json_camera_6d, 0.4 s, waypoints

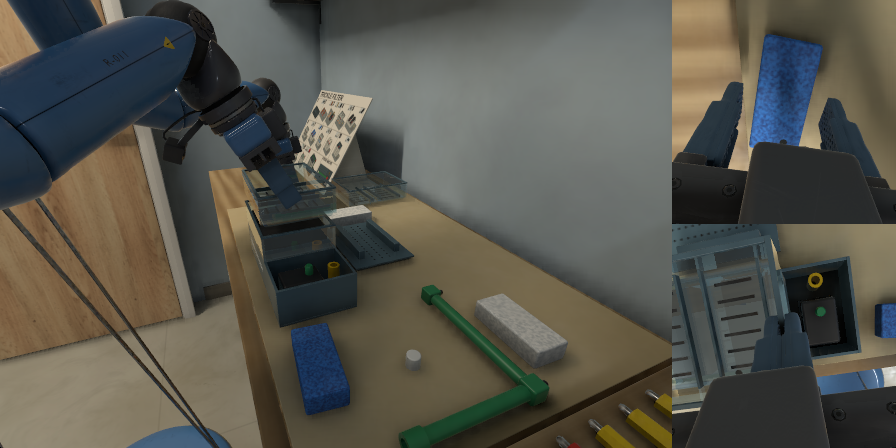R -68 -41 491, 46 72 52, 37 38 -85, 3. L -108 -101 875, 25 86 44, 19 41 -89, 64. Base. Camera 347, -2 -91 -42
{"right": {"position": [-0.068, -0.041, 0.491], "rotation": [0.810, -0.580, 0.090, 0.366, 0.379, -0.850], "gripper": 0.003}, "left": {"position": [-0.108, -0.101, 0.875], "rotation": [0.949, -0.308, 0.059, 0.188, 0.407, -0.894], "gripper": 0.064}, "base": [0.000, 0.000, 0.000]}

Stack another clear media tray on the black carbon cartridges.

{"right": {"position": [-0.070, -0.036, 0.492], "rotation": [0.813, -0.576, 0.091, 0.367, 0.384, -0.847], "gripper": 0.000}, "left": {"position": [-0.107, -0.100, 0.875], "rotation": [0.949, -0.309, 0.057, 0.187, 0.410, -0.893], "gripper": 0.064}, "base": [0.000, 0.000, 0.000]}
